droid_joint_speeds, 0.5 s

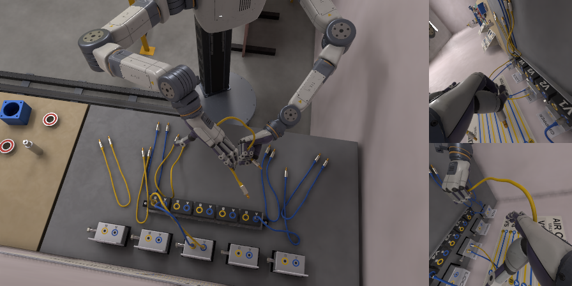R joints 109 54 -88 89 82 -66 -26, 665 -307 358, 41 -39 -82, 63 78 -6, 96, tips 15 -36 107, 21 129 108, 4 130 109, -12 130 105, -30 124 85. L joints 84 9 -101 66 7 13 -3, 687 -179 178, 81 -53 -24, 55 83 2, 0, tips 35 -66 101, 21 -42 64, 5 -41 64, -10 -38 58, -22 -38 54. Torso joints 710. Base. Camera 962 -377 1184, -36 12 -92, 34 94 -1

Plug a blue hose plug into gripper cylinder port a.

[0.06, 0.06, -0.14, 0.24, -0.64, 0.22, 0.13, 0.00, 0.000, 0.000, 0.000, 0.000, 0.000, 0.000, 0.000, 0.000, 0.000, 0.000, 0.000, 0.000, 0.000, 0.000, 0.000, 0.00, 0.00, 0.00, 0.00, 0.00, 0.00, 0.00, 1.00, 0.000, 0.000, 0.000, 0.000, 0.000, 0.000, 0.000, 0.000, 0.000, 0.000, 0.000, 0.000, 0.002, 0.002, 0.000, -0.001, 0.000, 0.000, 0.000]
